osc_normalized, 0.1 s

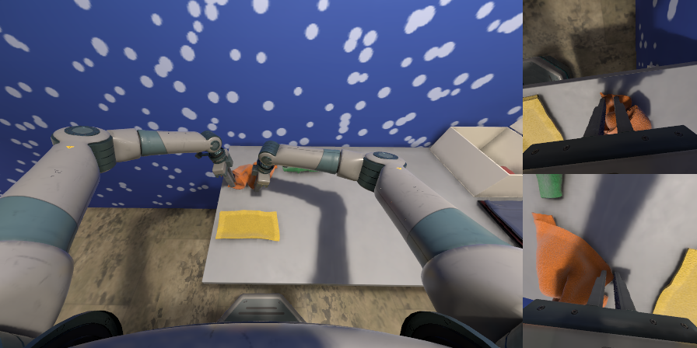R 637 24 18, 14 21 -97, -99 0 -14, 18. L 665 143 17, 0 -21 -98, 100 0 0, 19. Base. Head 0 49. Camera 135 1 691, 66 0 -75, 0 -100 0

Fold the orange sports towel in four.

[-0.007, 0.002, -0.002, 0.000, 0.000, 0.000, 0.80, 0.000, 0.000, 0.000, 0.000, 0.000, 0.000, 0.80, 0.000, 0.000, 0.000, 0.000, 0.000]
